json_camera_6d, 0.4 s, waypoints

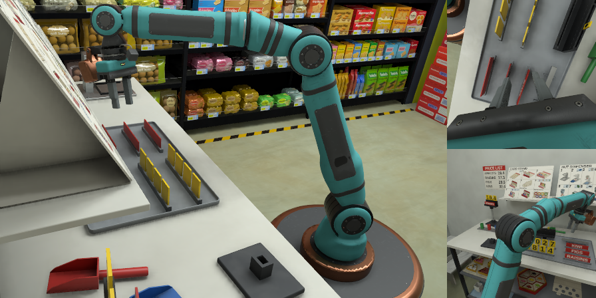R -286 -133 1232, 9 95 30, -50 30 -81, 44. Camera 678, 10 -87 -48
{"arm": {"position": [-0.286, -0.133, 1.232], "rotation": [0.861, 0.075, -0.503, -0.500, 0.304, -0.811], "gripper": 0.044}}

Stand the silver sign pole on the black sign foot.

{"arm": {"position": [-0.413, -0.048, 1.253], "rotation": [0.484, 0.137, -0.864, -0.873, 0.152, -0.464], "gripper": 0.044}}
